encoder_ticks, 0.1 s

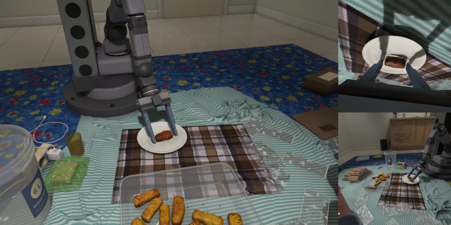R joints 75 40 128 1 -26 1, 180 -467 30, 15 -59 -79, 97 23 1, 84. Torso joints 15. Camera 13 -1181 623, 21 81 -55, 97 -25 0
2906,2503,3504,2055,1756,2061,84,15

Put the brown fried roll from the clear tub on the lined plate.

2907,2489,3508,2054,1765,2061,84,15
